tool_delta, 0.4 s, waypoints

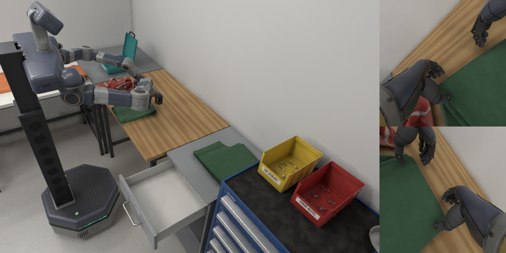R -173 1007 1443, -9 99 -6, 48 9 87, 66, tips 15 6 125, 21 87 125, 4 88 125, -13 88 122, -27 88 109. L -259 1007 1597, -7 99 -9, -90 -10 -42, 57, tips 15 -10 125, 21 -83 125, 3 -83 125, -13 -83 121, -27 -85 110. Base. Camera 1857, 5 63 77, 100 -8 0

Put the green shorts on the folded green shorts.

R499502527500500500501t501500500i500500500m500500500r500499500l500502500 L499497526500500500501t500500500i500501500m500501500r500500500l500500500 B500500500
